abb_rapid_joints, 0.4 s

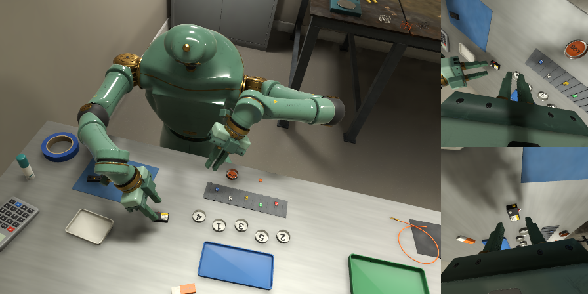R joints 122 6 -65 48 136 -116 -12, 717 -1 56, -4 46 -89, -100 -9 0, 46. L joints 150 50 -92 116 131 -85 106, 580 136 121, 37 -37 -85, -13 89 -45, 13. Torso joints 38. Camera 1233 167 908, -68 -2 -73, -14 99 10
T_ROB_R: MoveAbsJ [121.9,6.0,-64.9,47.7,136.3,-116.0,-11.5], vmax, fine, tool0;
T_ROB_R: g_MoveTo 45.9;
T_ROB_L: MoveAbsJ [150.4,50.4,-91.9,115.9,131.4,-85.5,106.2], vmax, fine, tool0;
T_ROB_L: g_MoveTo 12.9;
Set_torso [38.3];

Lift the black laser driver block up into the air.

T_ROB_R: MoveAbsJ [120.5,5.5,-65.0,48.5,134.4,-114.2,-12.0], vmax, fine, tool0;
T_ROB_L: MoveAbsJ [150.3,50.5,-91.9,116.0,131.4,-85.5,106.2], vmax, fine, tool0;
